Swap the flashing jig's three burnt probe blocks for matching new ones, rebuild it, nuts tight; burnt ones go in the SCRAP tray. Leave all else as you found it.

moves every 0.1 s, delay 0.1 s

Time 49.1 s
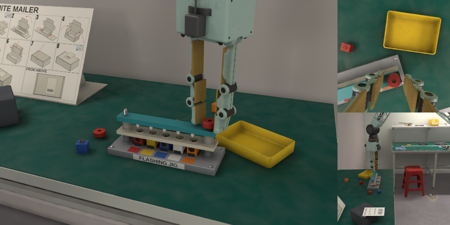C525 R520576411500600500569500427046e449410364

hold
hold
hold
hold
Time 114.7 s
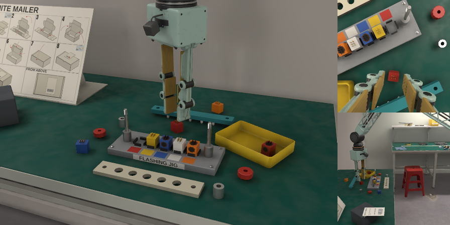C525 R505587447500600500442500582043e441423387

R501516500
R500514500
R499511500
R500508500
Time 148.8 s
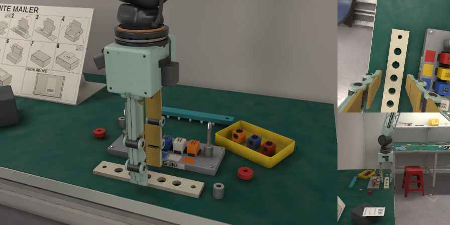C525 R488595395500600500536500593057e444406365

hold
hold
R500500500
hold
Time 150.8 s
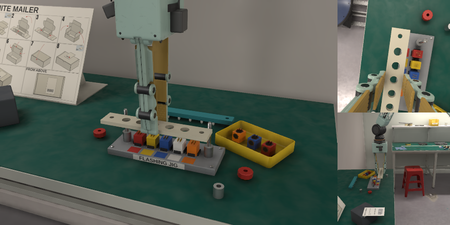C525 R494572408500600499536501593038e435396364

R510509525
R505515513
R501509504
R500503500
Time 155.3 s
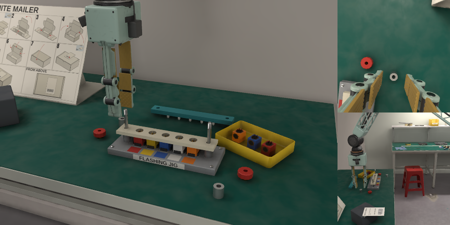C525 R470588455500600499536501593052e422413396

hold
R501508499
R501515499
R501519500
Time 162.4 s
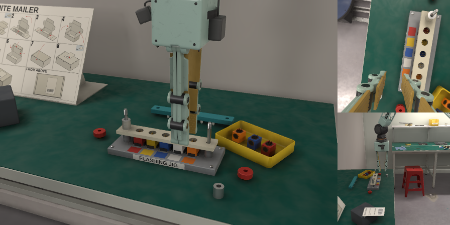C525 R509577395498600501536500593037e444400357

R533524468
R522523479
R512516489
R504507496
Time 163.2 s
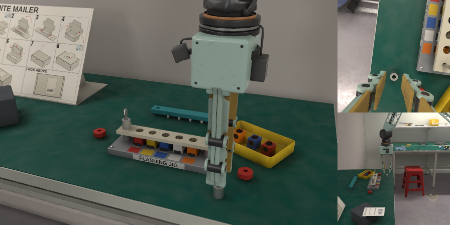C525 R522587382500600500536500593037e457410350

R501515501
R501519500
R500516500
R500512500
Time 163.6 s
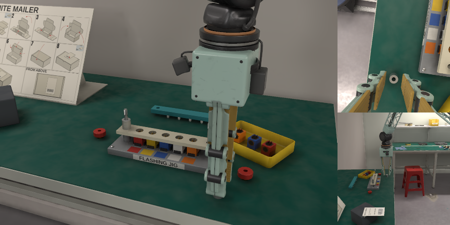C525 R522594382500600500536501593037e459413351

R500509500
hold
R500501500
hold
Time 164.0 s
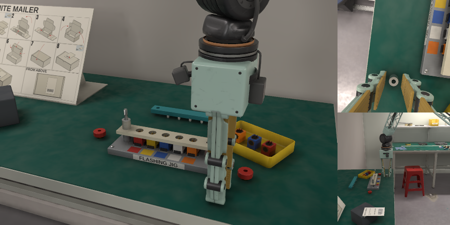C525 R522597382500600500536500593037e461416352

hold
R500500500500500500480
hold
hold
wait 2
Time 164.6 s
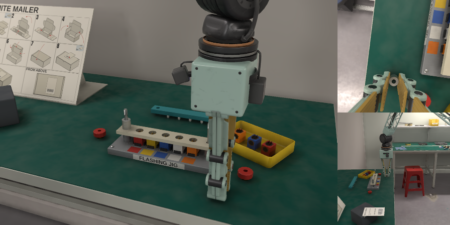C525 R522597382500600500536500593019e461416352

R500496500
R500490501
R499476506
R499463513
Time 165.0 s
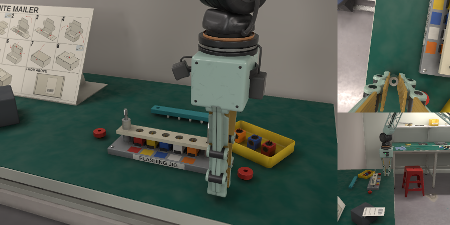C525 R522594383500600500536500593019e460415352

R498453525
R497451536
R497456545
R497466549
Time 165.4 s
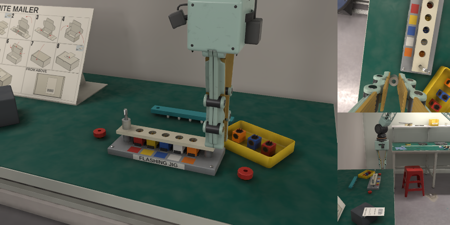C525 R521573395501600500536500593019e451405353

R498489542
R499510529
R500516514
R500509504
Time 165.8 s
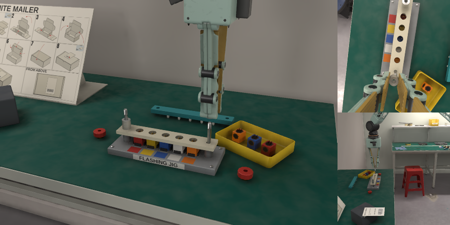C525 R521570411500600499536501593019e447406362

hold
hold
hold
R500500500501500500500
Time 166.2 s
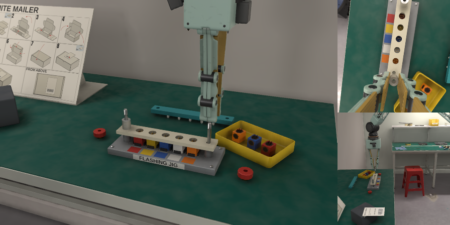C525 R521572411500600500536500593019e448408363

hold
hold
R500502500
R500504500
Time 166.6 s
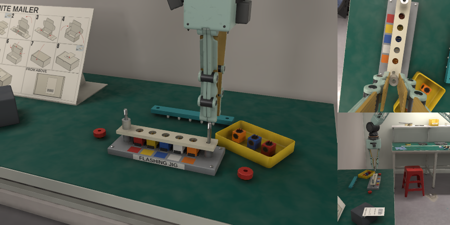C525 R521572411500600500536500593019e448408363

R500507500
R500509500
R500513500
R500518500
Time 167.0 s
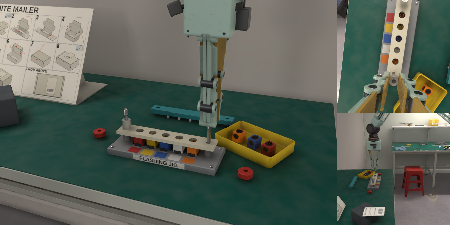C525 R521575411500600500536500593019e449409363

R500521500
R500521500
R500514500
R499508500
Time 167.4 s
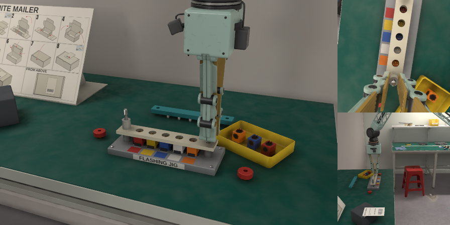C525 R521584411500600500536500593019e452414365

hold
R500501500
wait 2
R500500500500500500526
hold
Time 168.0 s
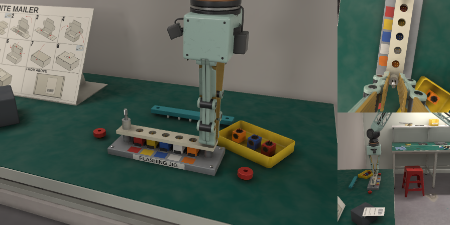C525 R520585411500600500536500593019e452415366

hold
hold
hold
hold
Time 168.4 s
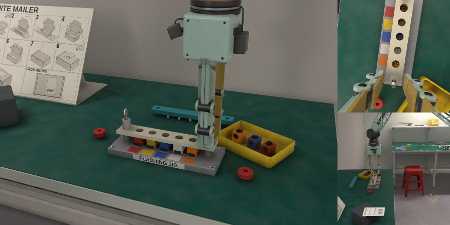C525 R520585411500600500536500593045e452415366

R500496500
R500489500
R500475502
R499461505
R498455518
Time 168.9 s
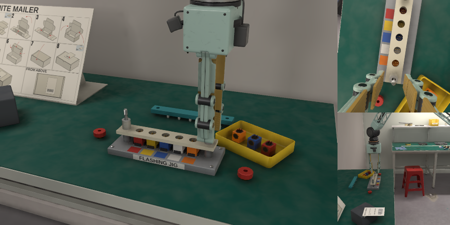C525 R521580411500600500536500593045e450412365

R496462536
R494480552
R492501560
R493519561
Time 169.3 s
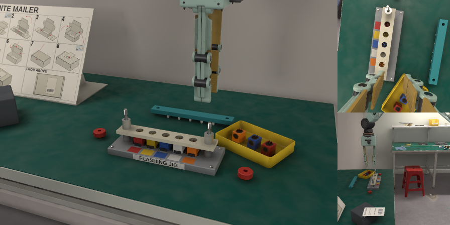C525 R519564425500600500536500593045e444408369

R493530559
R493535555
R494539550
R495537540
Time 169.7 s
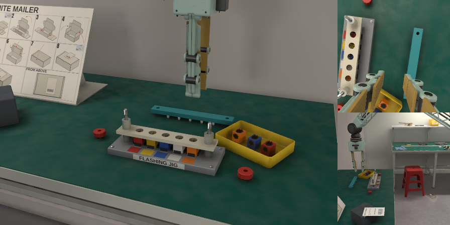C525 R516574450499600498536502593045e444424385

R497531526
R498520514
R500509506
hold
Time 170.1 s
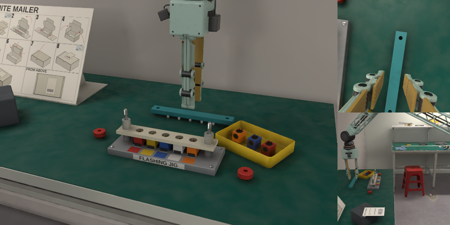C525 R515587462499600499536501593045e445437394

hold
R500508500
R500515500
R500519500
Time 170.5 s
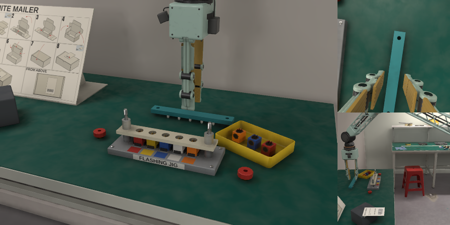C525 R515589463500600500536500593045e446438395

R500516500
R501511500
R500508500
R500504500
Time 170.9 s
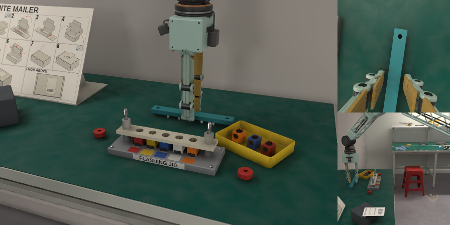C525 R515595463500600500536500593045e447441396

R500502500
hold
hold
R500500500500500500478
hold
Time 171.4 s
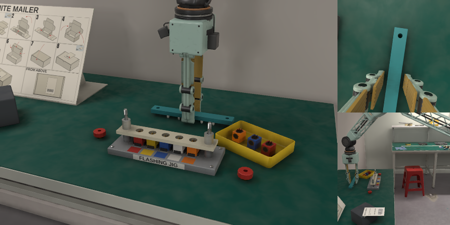C525 R515596463500600500536500593045e447442396

hold
hold
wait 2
R500498500500500500495
R500494500
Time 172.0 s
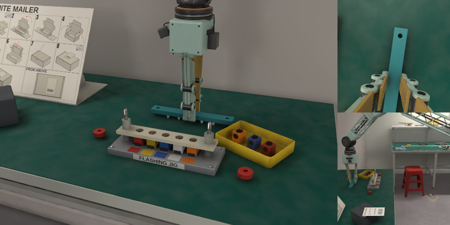C525 R515596463500600500536500593026e447442396

R499483497
R497470492
R493459482
R488455469
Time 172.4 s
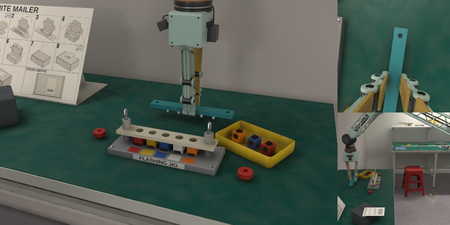C525 R514589461500600501536499593026e445436394

R484457459
R482462453
R480469449
R479475446
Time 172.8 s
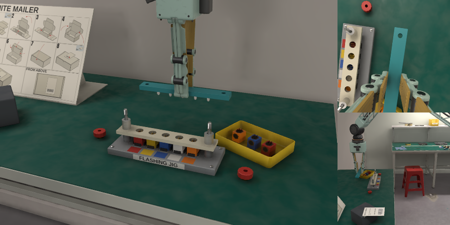C525 R508571445502600502536497593026e438413381

R481484448
R483496455
R489508469
R495517486
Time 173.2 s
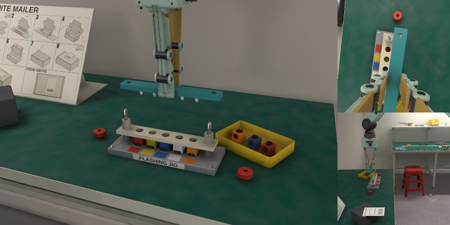C525 R499564423501600502536497593026e433397368

R499521498
R500520501
R500513500
R500505500
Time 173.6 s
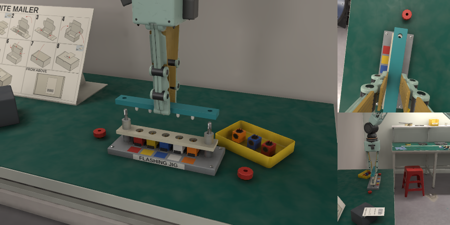C525 R498572420499600500536501593026e436401369

hold
hold
hold
R500502500
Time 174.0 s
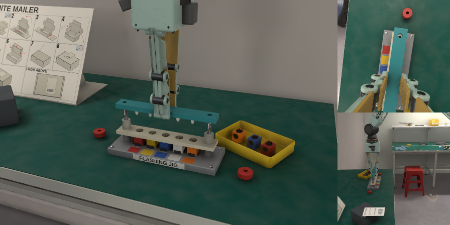C525 R498573420500600500536500593026e436401370

R500504500
R500506500
R500508500
R500512500
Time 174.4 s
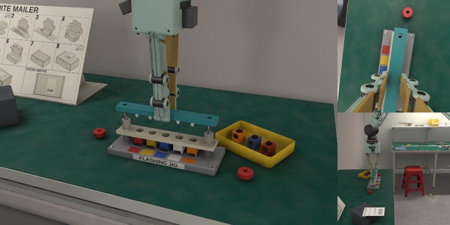C525 R498575420500600500536500593026e437402370

R500515500
R500512500
R500506500
R500502500
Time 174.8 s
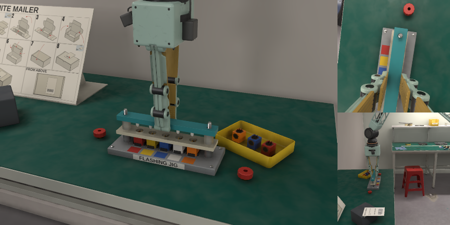C525 R498581420500600500536500593026e439406372

hold
hold
R500500500500500500519
hold
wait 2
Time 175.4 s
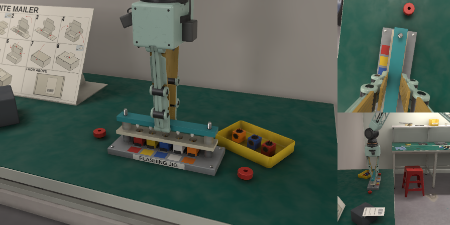C525 R498581420500600500536500593032e439406372

hold
hold
R500499500
R500494500
R501487499500498500500
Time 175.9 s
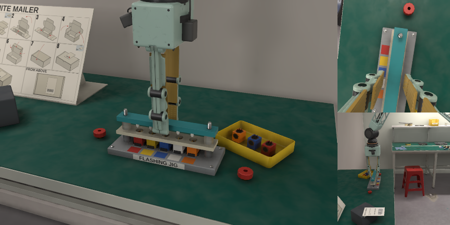C525 R498581420500600500536500593046e439406372

R507481495500484500500
R515479491500470500500
R521482488500464500500
R523487486500464500500
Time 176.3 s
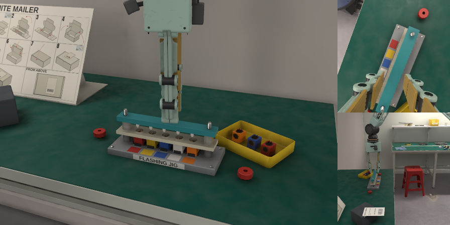C525 R502573417500600500507500600046e438402368

R524490485499464500500
R525491485499464500500
R525494485500464500500
R526497484500464499500
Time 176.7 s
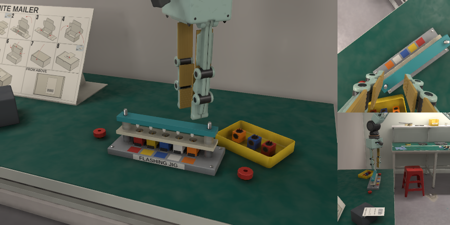C525 R513568411499600500453500588046e442402363

R526499484500465499500
R526501485500465499500
R526505485500464499500
R525509485500463499500
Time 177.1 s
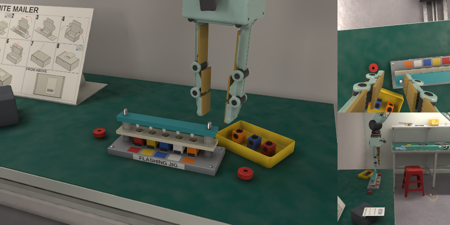C525 R524568404499600501414499551046e448405358

R524515486500463499500
R521520487500462499500
R517524490500462498500
R512527492500463498500
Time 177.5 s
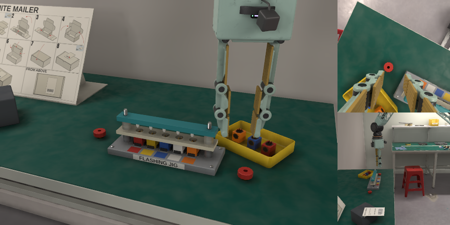C525 R534575398499600500400499496046e456412355

R508527496500466498500
R504526497500469499500
R501518499500478499500
hold
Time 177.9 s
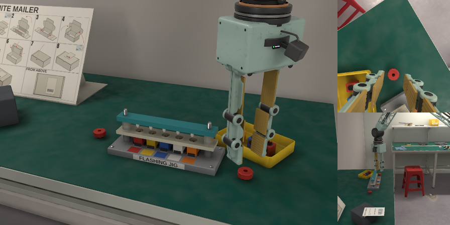C525 R537587396499600500414499449046e462420356

hold
hold
R501502500
R501508500500499500500
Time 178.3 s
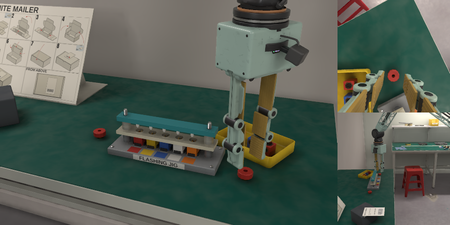C525 R537587396500600500416500446046e462421356

R501515500500498500500
R500518501
R500516500
R500513500
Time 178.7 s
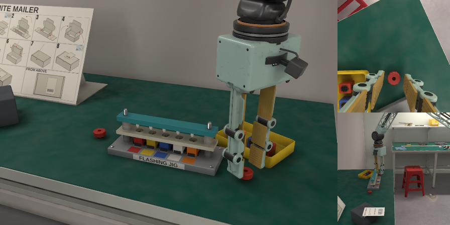C525 R537594396499600500417500444046e464424357

R500509500
R500504500
hold
hold
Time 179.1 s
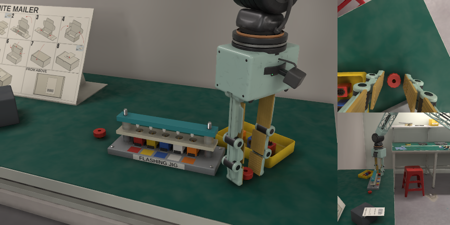C525 R537597396500600500417500444046e465427358

hold
R500500500500500500480
hold
hold
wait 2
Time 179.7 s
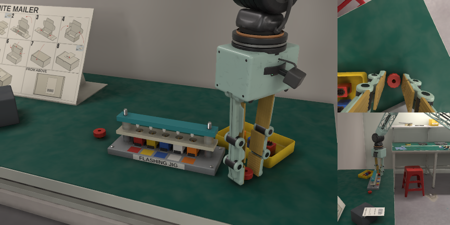C525 R537597396500600500417500444031e465427358

hold
R500498500
R500494500500500500497
R499484501500492500500
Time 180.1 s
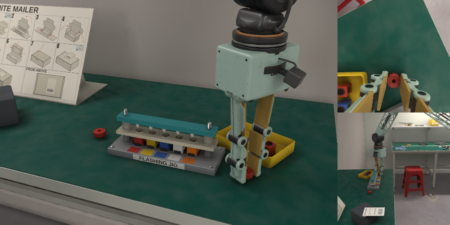C525 R537596396500600500417500444028e465427358

R498472501500477500500
R496462503500467500500
R494460505500463500500
R490462510500462500500
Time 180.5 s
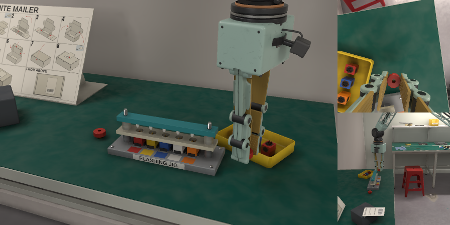C525 R536583397501600501442501418028e461419356

R485465513499462501500
R480471518499462501500
R475478523499462501500
R474492523500464501500
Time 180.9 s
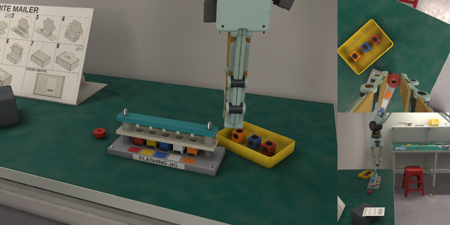C525 R529569403501600500497500400028e452409357

R478507521500467501500
R485514513500476501500
R493510506500489501500
R499504501
